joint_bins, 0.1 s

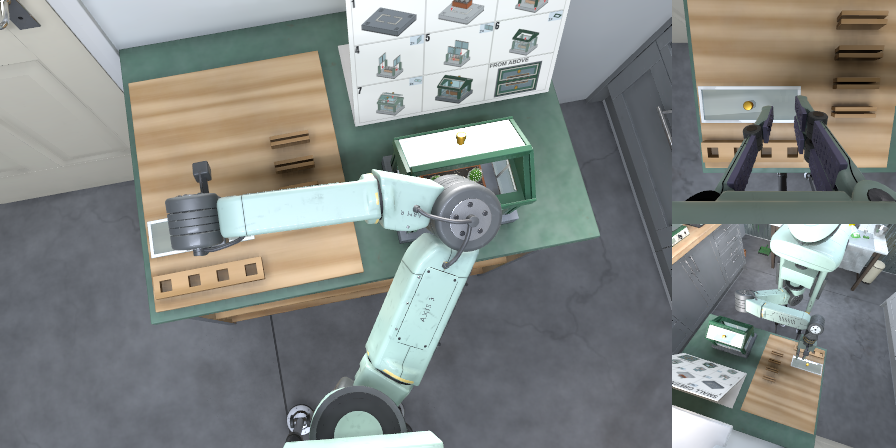R joints 35 110 -70 125 -78 93 87, 590 203 125, 28 3 -96, 12 -99 0, 26. Torso joints 583. Base. Camera 354 26 1035, 22 -2 -98, -7 -100 1

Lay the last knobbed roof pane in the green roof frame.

117 127 124 127 123 129 136 55 127 128 128 128
